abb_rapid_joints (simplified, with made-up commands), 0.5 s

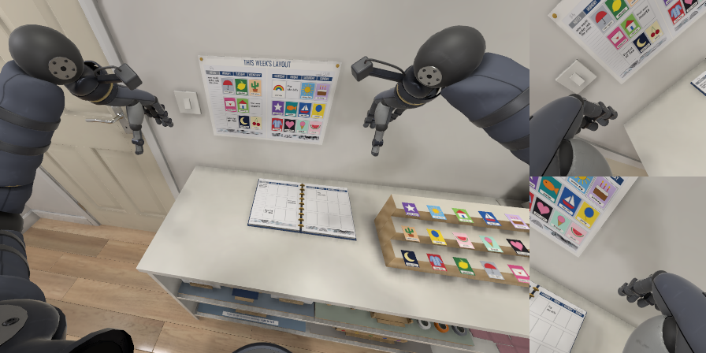R joints 89 35 -65 99 -120 95 -124, 596 -138 389, 0 0 -100, 100 0 0, 96, tips 15 -12 123, 21 106 124, 4 106 125, -13 107 122, -28 104 102. L joints 48 63 -10 116 66 -104 28, 483 373 388, 0 0 -100, -100 0 0, 96, tips 15 12 123, 21 -106 124, 4 -106 125, -13 -107 122, -28 -104 102. Torso joints 735. Base. Head 13 45. Camera 130 18 669, 69 16 -71, 23 -97 0
T_ROB_R: MoveAbsJ [88.9,35.0,-65.4,99.1,-120.0,94.8,-124.0], v10, fine, tool0;
T_ROB_R: g_MoveTo 96.0;
T_ROB_R: Set_thumb [14.9,-12.0,123.1];
T_ROB_R: Set_index [21.1,105.6,124.2];
T_ROB_R: Set_middle [3.9,106.3,125.3];
T_ROB_R: Set_ring [-12.5,106.7,121.6];
T_ROB_R: Set_little [-28.2,104.3,102.2];
T_ROB_L: MoveAbsJ [47.8,62.6,-9.8,116.3,66.5,-103.6,28.5], v10, fine, tool0;
T_ROB_L: g_MoveTo 96.0;
T_ROB_L: Set_thumb [15.0,12.0,123.1];
T_ROB_L: Set_index [21.1,-105.7,124.2];
T_ROB_L: Set_middle [4.0,-106.2,125.3];
T_ROB_L: Set_ring [-12.6,-106.9,121.5];
T_ROB_L: Set_little [-28.2,-104.4,102.2];
Set_torso [734.8];
Set_base [0.0,0.0,0.0];
Set_head [13.0,44.9];

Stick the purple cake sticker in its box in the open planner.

T_ROB_R: MoveAbsJ [89.0,34.7,-65.6,99.0,-120.1,94.9,-123.8], v100, fine, tool0;
T_ROB_L: MoveAbsJ [47.3,63.0,-9.2,116.3,66.8,-103.3,28.2], v100, fine, tool0;
Set_base [0.0,0.0,-4.2];
